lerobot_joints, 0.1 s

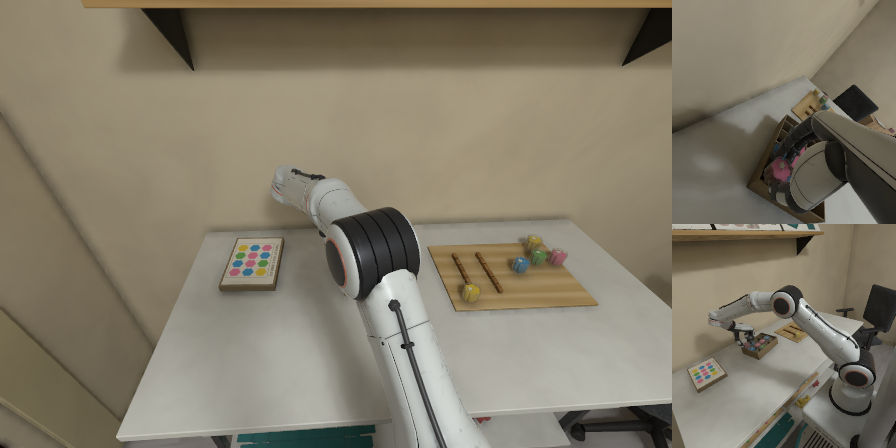R joints -20 42 69 -69 95 81, 734 95 80, 1 -5 -100, 21 -98 5, 38, tips 21 35 176, 34 94 179, 9 96 178, -14 59 83, -31 58 75. Torso joints 418. Base. Camera 29 153 699, 80 -4 -60, -5 -100 0
{"j1.pos": -20.4, "j2.pos": 42.1, "j3.pos": 68.8, "j4.pos": -68.6, "j5.pos": 94.8, "j6.pos": 81.2, "grip.pos": 28, "thumb_x.pos": 21.5, "thumb_y.pos": 35.1, "thumb_z.pos": 176.1, "index_x.pos": 33.5, "index_y.pos": 94.0, "index_z.pos": 178.5, "middle_x.pos": 9.2, "middle_y.pos": 95.7, "middle_z.pos": 177.5, "ring_x.pos": -14.4, "ring_y.pos": 59.5, "ring_z.pos": 82.9, "little_x.pos": -30.7, "little_y.pos": 58.0, "little_z.pos": 75.0, "t1.pos": 418.3, "forward.pos": 0.0, "left.pos": 0.0, "turn_left.pos": 0.0}

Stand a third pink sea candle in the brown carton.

{"j1.pos": -20.4, "j2.pos": 42.1, "j3.pos": 68.8, "j4.pos": -68.6, "j5.pos": 94.8, "j6.pos": 81.2, "grip.pos": 32, "thumb_x.pos": 20.6, "thumb_y.pos": 30.1, "thumb_z.pos": 177.1, "index_x.pos": 32.5, "index_y.pos": 95.0, "index_z.pos": 178.5, "middle_x.pos": 9.2, "middle_y.pos": 96.7, "middle_z.pos": 177.6, "ring_x.pos": -14.4, "ring_y.pos": 59.5, "ring_z.pos": 83.7, "little_x.pos": -30.0, "little_y.pos": 58.0, "little_z.pos": 75.1, "t1.pos": 418.4, "forward.pos": -0.2, "left.pos": -0.2, "turn_left.pos": 0.0}
